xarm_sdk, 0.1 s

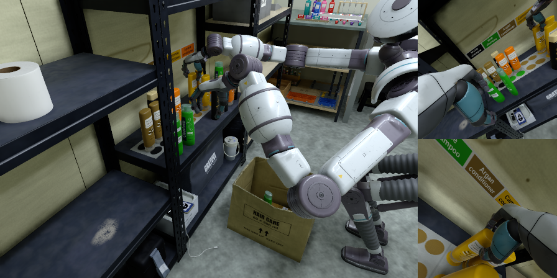R 1116 -64 784, 17 -21 -96, 99 -1 17, 47, tips 22 24 153, 30 91 155, 6 91 154. L 783 380 845, 15 1 -99, -99 1 -15, 60, tips 21 -17 153, 30 -98 154, 6 -98 154. Base. Camera 350 1212 1339, 38 -74 -55, -89 -46 0
right.set_servo_cartesian([1116.5, -64.3, 783.6, 169.9, 11.9, 87.5])
right.set_gripper_position(332)
right.move_thumb(21.6, 24.1, 153.2)
right.move_index(30.1, 91.2, 154.8)
right.move_middle(5.5, 91.0, 154.4)
left.set_servo_cartesian([783.3, 379.9, 845.0, -171.3, 0.6, -90.4])
left.set_gripper_position(431)
left.move_thumb(21.1, -17.5, 153.0)
left.move_index(29.7, -98.1, 154.5)
left.move_middle(5.9, -98.2, 154.2)
base.move(0.0, 0.0, 0.0)

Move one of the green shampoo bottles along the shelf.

right.set_servo_cartesian([1116.2, -64.7, 806.6, 169.9, 11.9, 87.5])
right.set_gripper_position(364)
right.move_thumb(21.5, 21.9, 153.2)
right.move_index(30.1, 93.6, 154.8)
right.move_middle(5.5, 93.6, 154.4)
left.set_servo_cartesian([802.5, 382.1, 843.4, -171.9, 5.6, -91.2])
left.set_gripper_position(413)
left.move_thumb(21.1, -20.0, 153.0)
left.move_index(29.7, -96.6, 154.5)
left.move_middle(5.9, -97.2, 154.2)
